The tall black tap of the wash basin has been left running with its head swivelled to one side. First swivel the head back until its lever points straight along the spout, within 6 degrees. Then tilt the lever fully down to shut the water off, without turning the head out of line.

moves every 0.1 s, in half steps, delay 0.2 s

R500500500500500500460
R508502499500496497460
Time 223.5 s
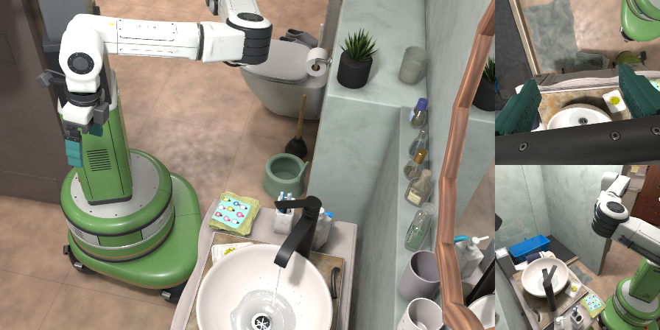C548 R426705441487599491519511598094e510662483

R521506499499490494460
R538508500499482492500
R551512500499474489460
R562516499499470486460
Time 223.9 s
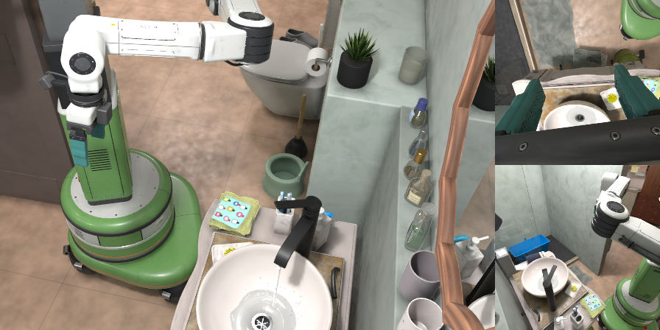C548 R429706441490599491515511598080e511662483

R567518500498466483460
R572518500497464482460
R571518501495466481460
R571518501494466479461
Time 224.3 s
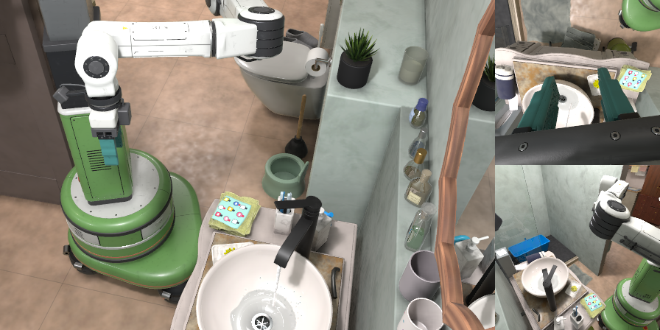C548 R442710441503599488493512599044e517660485

R570516500492466481500
R570516500490466481500
R571516498490468481500
R567514500488468480500
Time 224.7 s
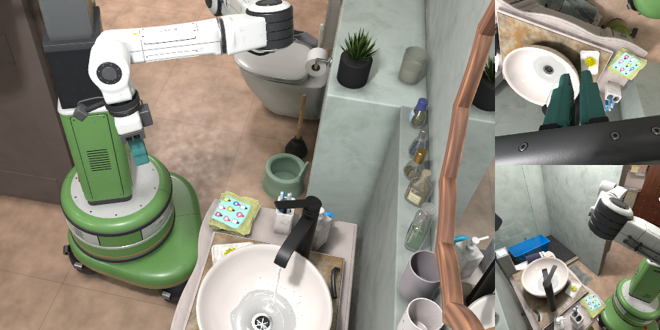C548 R457713441519597486471519594008e522656487

R567514500487468481500
R570514500485468480500
R570516500484470482500
R567514500482470480500
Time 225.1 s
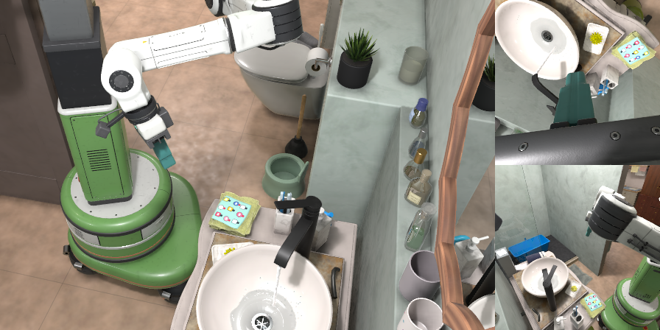C548 R471717441536592484454532583000e526654490

R568514502482470480500
R568514499481470482500
R570514500478472482500
R568514502478472482500
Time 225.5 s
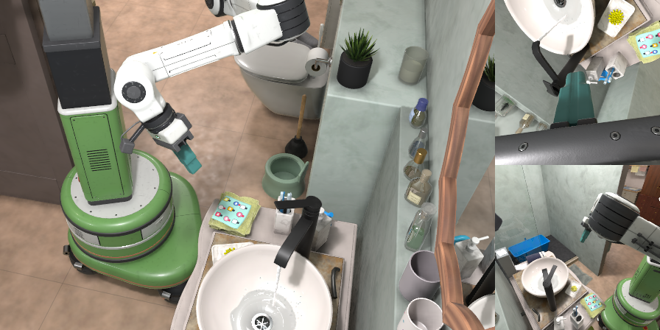C548 R486720441551584482443549566000e529652491

R568514502477472484500
R570514500475474483500
R570514500474474484500
R564514501476476485500
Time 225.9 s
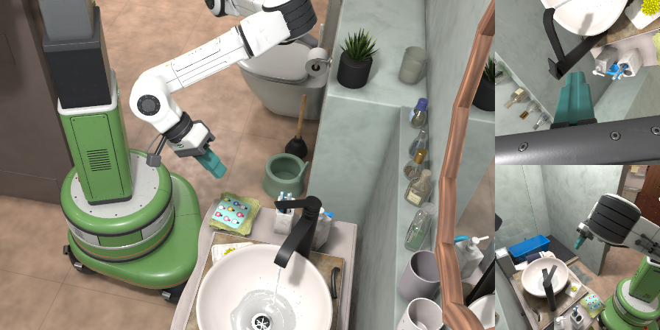C548 R498723441563575481439563548000e532652493

R561512501476478488500
R551510500480484489500
R538508500484488492500
R522504502491492495500
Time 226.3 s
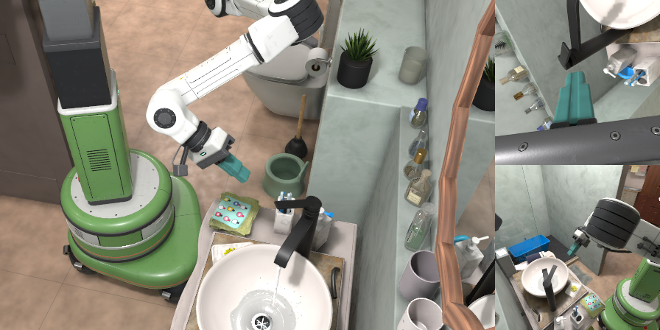C548 R514726441575564481440577522000e536653494

R510500500
R503500500498500499500
hold
hold
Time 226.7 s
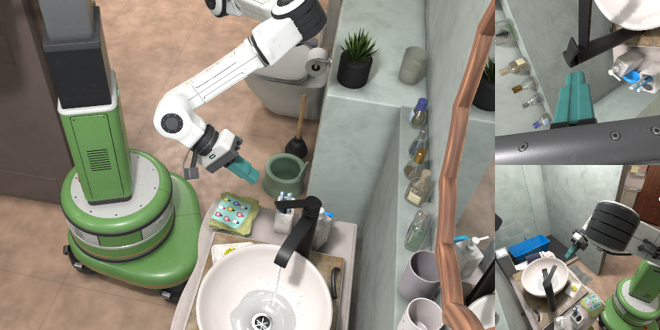C548 R518726441577560481441580515000e538654494

R510512503
R522526505
R539540506
R546546504
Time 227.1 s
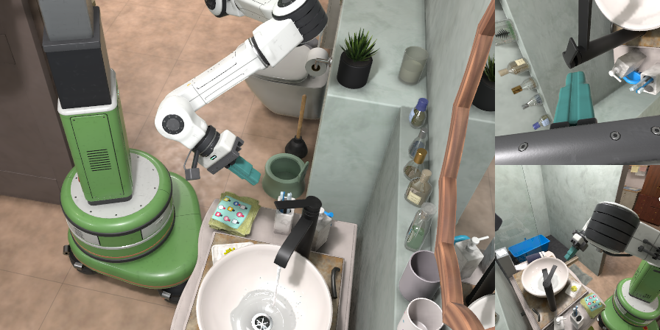C548 R519728441578560480442580515000e538654494

R549542496
R543530489
R534516484
R524510483
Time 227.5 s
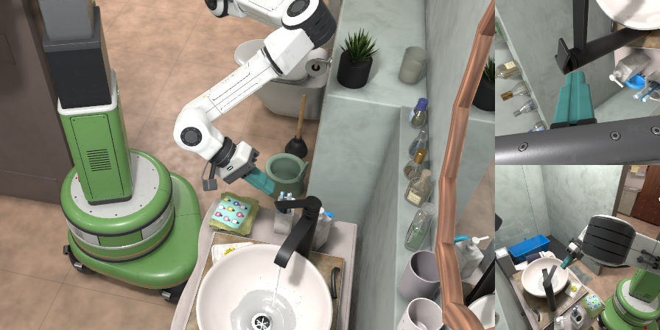C548 R528737441578560480442580515000e544659496

R515502481
R509500479
R507498475
R509500474
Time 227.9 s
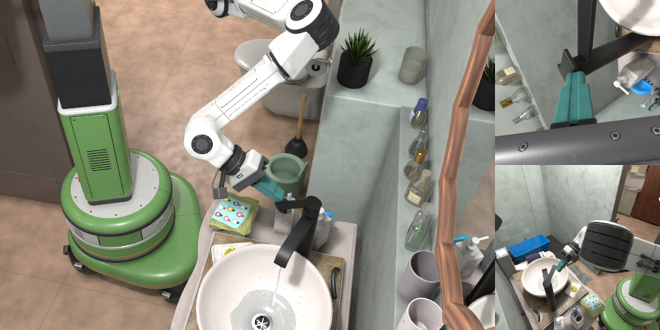C548 R533739437578560480442580515000e546661496

R511500473
R514500473
R517500473
R519500474
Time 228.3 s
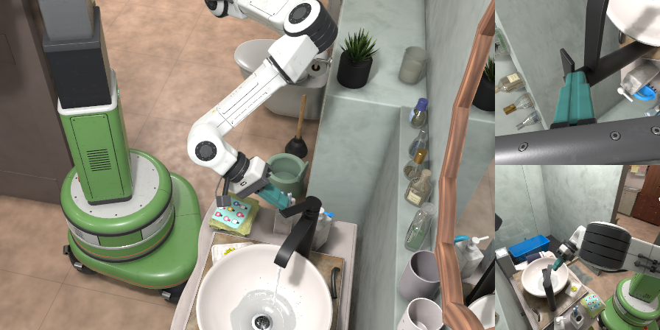C548 R535739432578560480442580515000e545662495

R518500481
R514498486
R510498490
R507498495
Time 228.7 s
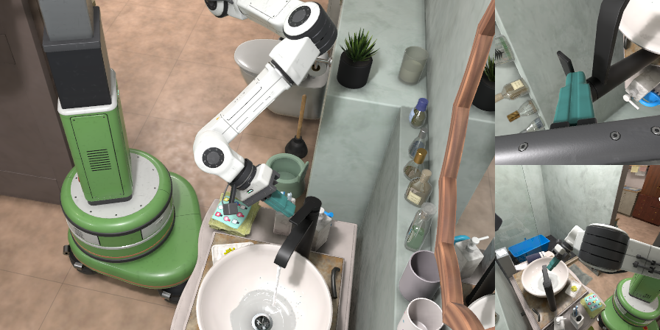C548 R539739427578560480442580515000e545663495

R503492497
R501482498
R503474497
R507474495
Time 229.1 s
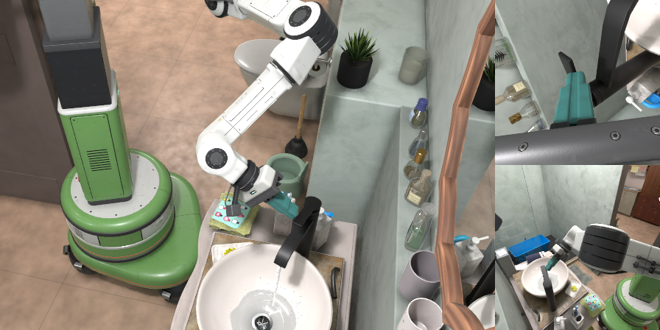C548 R540738426578560480442580515000e545663495

R512482489
R515490484
R515504484
R510514488
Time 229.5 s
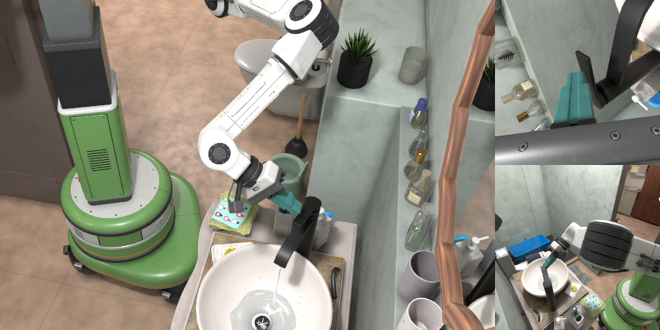C548 R542733424577560480442580515000e545661496

R504520493
R498522493
R497528495
R497532495
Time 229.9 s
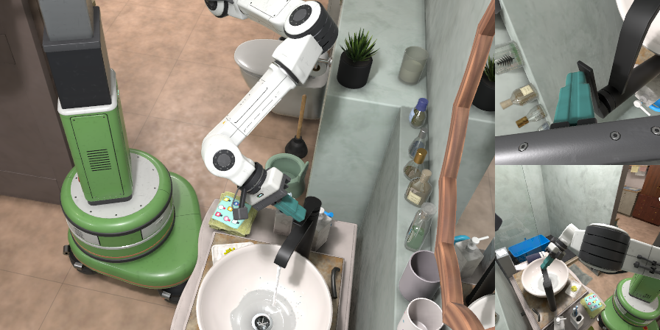C548 R544736422578560480442580514000e545663495

R498532496
R498530499
R498526499
R499520502
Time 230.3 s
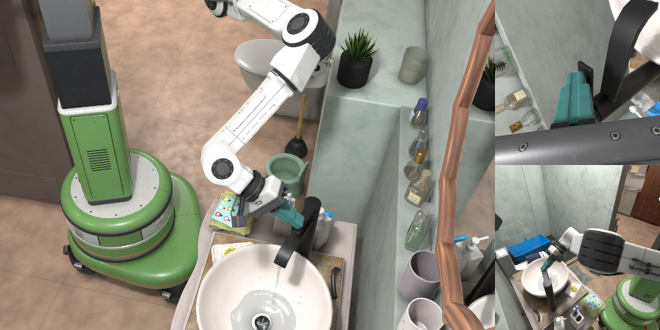C548 R543741421578560480442580514000e544667494

R499518502
R499518502
hold
hold
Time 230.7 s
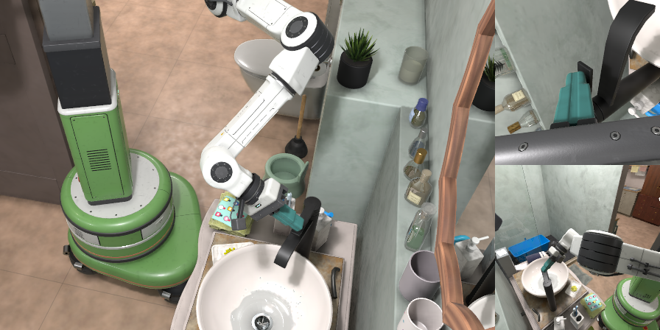C548 R543742421579559480443581514000e544669493

R493500502
R486482504502502504540
R474454507502502504540
R461430510500500503540
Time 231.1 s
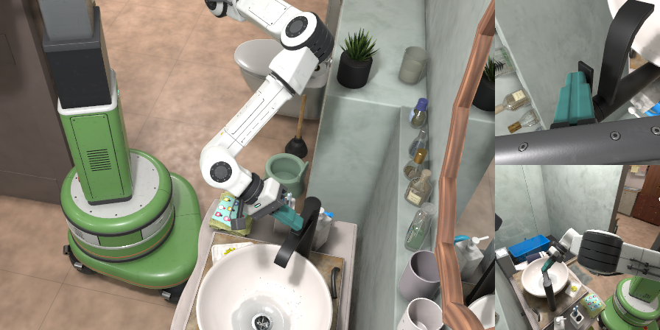C548 R542742421578559480443581515000e544668493

R447428514500500500540
R441440516500500500540
R446456515500500500540e473468496
R458472510500498500540
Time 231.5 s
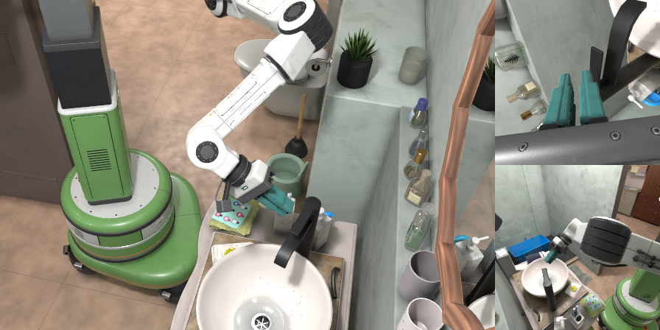C548 R534729423577560479442580515017e542661494

R477486507500498500540
R493496502500500500540
R500500500500500500540
R500500500500500500537
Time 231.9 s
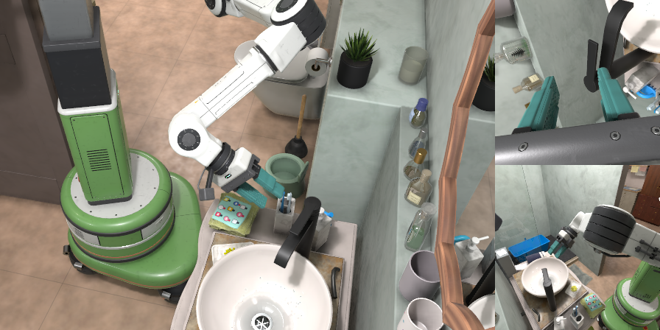C548 R526724425577560480442580515053e537656493

hold
hold
hold
hold
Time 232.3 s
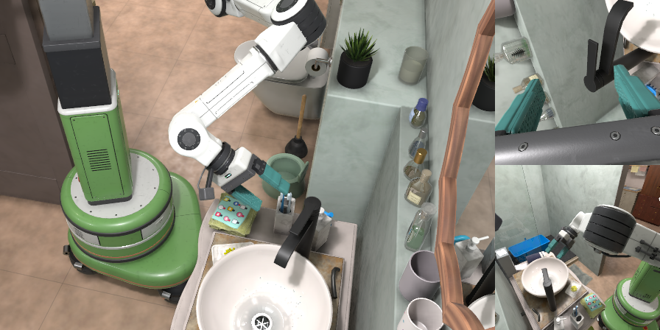C548 R526724425577560480442580515084e537656493

hold
hold
hold
hold
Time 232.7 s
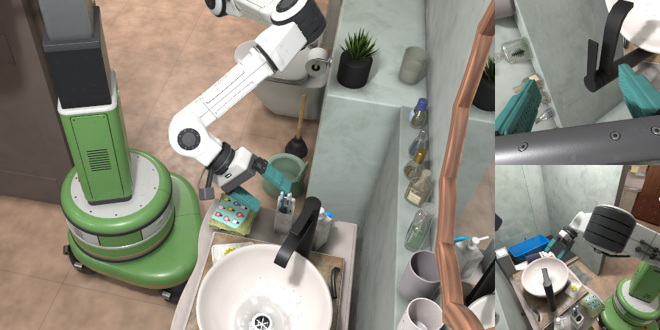C548 R526724425577560480442580515094e537656493

hold
hold
hold
hold
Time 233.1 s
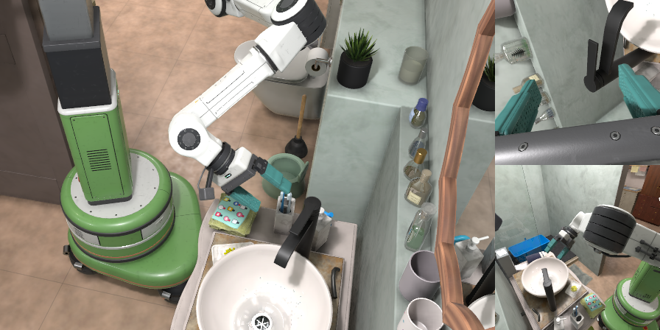C548 R526724425577560480442580515094e537656493

hold
hold
hold
hold
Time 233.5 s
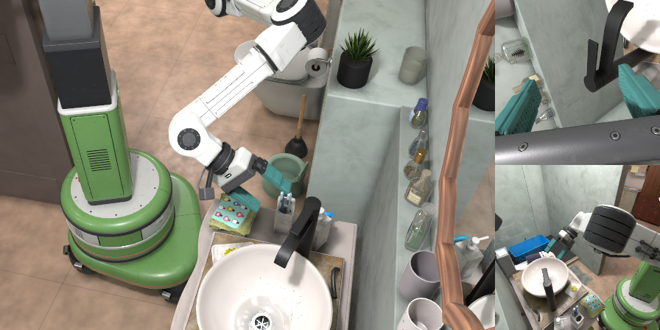C548 R526724425577560480442580515094e537656493

hold
hold
hold
hold
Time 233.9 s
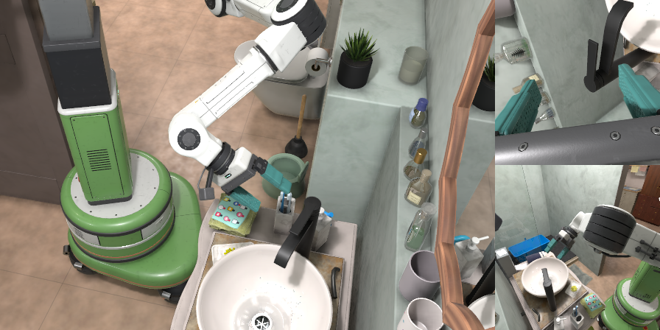C548 R526724425577560480442580515094e537656493

done
